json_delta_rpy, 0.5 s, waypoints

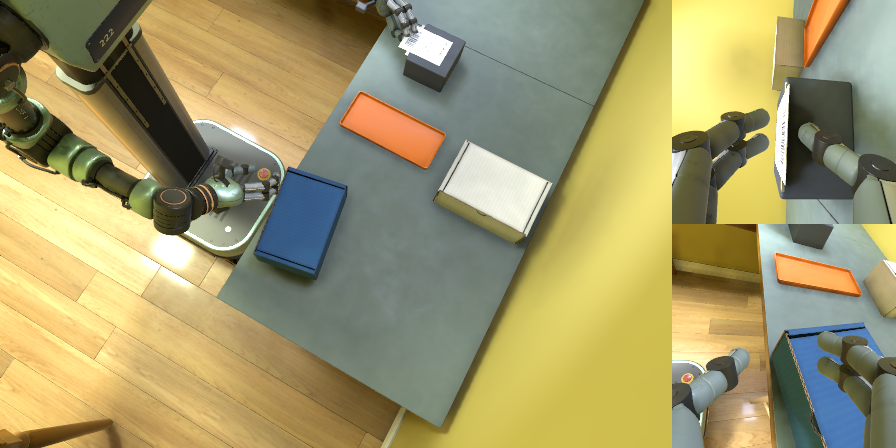R 368 -64 128, 28 78 -57, 94 -9 34, 55, tips 0 -37 146, 12 35 147, -12 35 147. L 467 452 77, 85 -52 -8, -9 0 -100, 23, tips 0 21 145, 12 -20 146, -12 -20 147. Base. Camera 723 -344 1198, -14 24 -96, 87 50 -1

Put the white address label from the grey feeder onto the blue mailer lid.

{"right": {"position": {"x": 2.3, "y": 1.4, "z": 0.6}, "rotation": {"roll": 0.4, "pitch": 0.3, "yaw": 0.0}, "grip": 0.40, "thumb": {"thumb_x": 0.0, "thumb_y": 4.0, "thumb_z": 0.0}, "index": {"index_x": 0.0, "index_y": -4.0, "index_z": 0.0}, "middle": {"middle_x": 0.0, "middle_y": -4.0, "middle_z": 0.0}}, "left": {"position": {"x": 2.5, "y": -1.6, "z": 0.5}, "rotation": {"roll": 0.1, "pitch": 0.1, "yaw": 0.0}, "grip": 0.15, "thumb": {"thumb_x": 0.0, "thumb_y": -4.0, "thumb_z": 0.0}, "index": {"index_x": 0.0, "index_y": 4.0, "index_z": 0.0}, "middle": {"middle_x": 0.0, "middle_y": 4.0, "middle_z": 0.0}}, "base": {"forward": 0.0, "left": -0.2, "turn_left": 0.0}}
